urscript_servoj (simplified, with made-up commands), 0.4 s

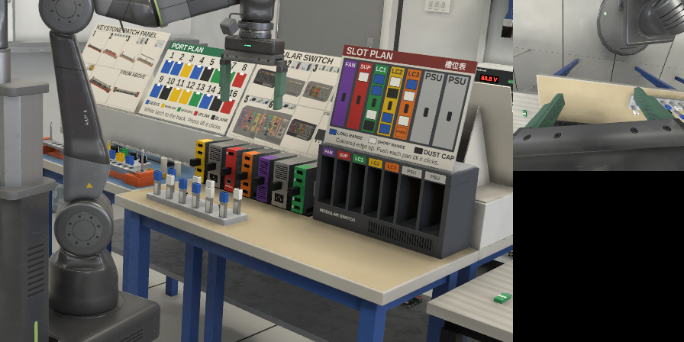R joints 49 2 70 0 109 -49, 218 -285 341, 0 0 -100, 0 100 0, 110. Torso joints 286. Base. Camera -1108 -1046 574, 85 47 -24, 50 -86 7
servoj([0.8618, 0.0275, 1.2195, 0.0004, 1.8951, -0.8617])
rq_move(0)
set_torso([0.286])
set_base([0.000, 0.000, 0.0000])

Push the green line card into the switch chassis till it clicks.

servoj([0.7520, 0.0333, 1.3151, 0.0398, 1.7369, -0.7117])
rq_move(93)
set_base([0.000, 0.000, 0.0001])
